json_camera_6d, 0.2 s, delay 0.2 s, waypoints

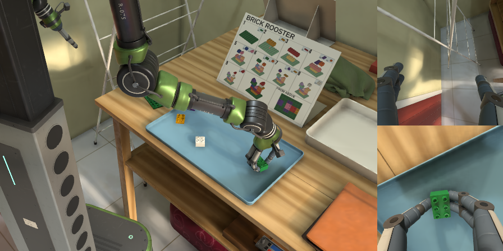R 238 123 1266, -4 75 66, -89 28 -36, 25, tips 0 -21 144, 12 21 146, -12 22 146. L -491 -378 1544, 12 13 98, 56 81 -18, 126, tips 0 75 145, 12 -74 147, -12 -74 147. Base. Camera 951, 4 -75 -66
{"right": {"position": [0.238, 0.123, 1.266], "rotation": [0.455, 0.601, -0.657, -0.890, 0.276, -0.364], "gripper": 0.025, "thumb": [0.000, -0.021, 0.144], "index": [0.012, 0.021, 0.146], "middle": [-0.012, 0.022, 0.146]}, "left": {"position": [-0.491, -0.378, 1.544], "rotation": [0.823, -0.568, -0.028, 0.555, 0.813, -0.176], "gripper": 0.126, "thumb": [0.000, 0.075, 0.145], "index": [0.012, -0.074, 0.147], "middle": [-0.012, -0.074, 0.147]}, "base": [0.000, 0.000, 0.000]}

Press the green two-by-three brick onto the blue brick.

{"right": {"position": [0.233, 0.068, 1.300], "rotation": [0.465, 0.601, -0.650, -0.885, 0.285, -0.369], "gripper": 0.011, "thumb": [0.000, 0.004, 0.132], "index": [0.012, -0.002, 0.138], "middle": [-0.012, 0.000, 0.138]}, "left": {"position": [-0.491, -0.378, 1.545], "rotation": [0.828, -0.561, -0.024, 0.548, 0.816, -0.185], "gripper": 0.126, "thumb": [0.000, 0.075, 0.145], "index": [0.012, -0.074, 0.147], "middle": [-0.012, -0.074, 0.147]}, "base": [0.001, 0.000, 0.000]}
